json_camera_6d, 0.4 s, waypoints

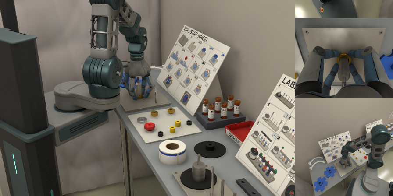R -37 -18 1693, 3 92 40, 43 -37 82, 45, tips 0 -32 156, 32 0 156, 0 32 156, -32 0 156. Base. Camera 687, -4 -92 -40
{"arm": {"position": [-0.037, -0.018, 1.693], "rotation": [-0.900, -0.148, 0.410, 0.435, -0.374, 0.819], "gripper": 0.045, "thumb": [0.000, -0.032, 0.156], "index": [0.032, 0.000, 0.156], "middle": [0.000, 0.032, 0.156], "ring": [-0.032, 0.000, 0.156]}, "base": [0.000, 0.000, 0.000]}

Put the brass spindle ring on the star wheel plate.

{"arm": {"position": [-0.038, -0.025, 1.690], "rotation": [-0.900, -0.148, 0.410, 0.435, -0.374, 0.819], "gripper": 0.050, "thumb": [0.000, -0.034, 0.156], "index": [0.034, 0.000, 0.157], "middle": [0.000, 0.034, 0.157], "ring": [-0.034, 0.000, 0.156]}, "base": [0.000, 0.000, 0.000]}
